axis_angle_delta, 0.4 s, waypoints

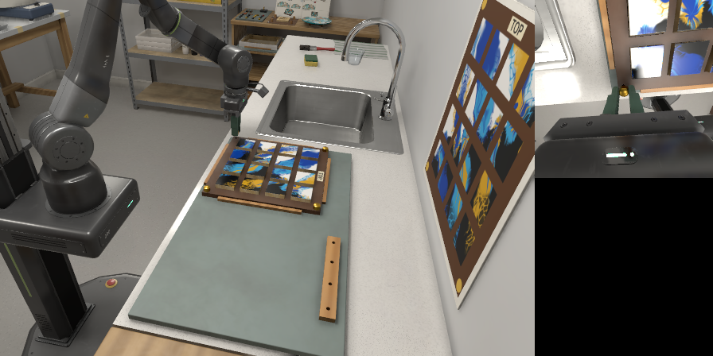R 416 337 59, 0 0 -100, -3 -100 0, 16. Base. Camera 676 -714 642, -11 81 -58, 98 17 5

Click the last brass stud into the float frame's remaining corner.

position: 0.0 0.1 -1.2; gripper: 0.8
base: 0.0 0.0 0.0
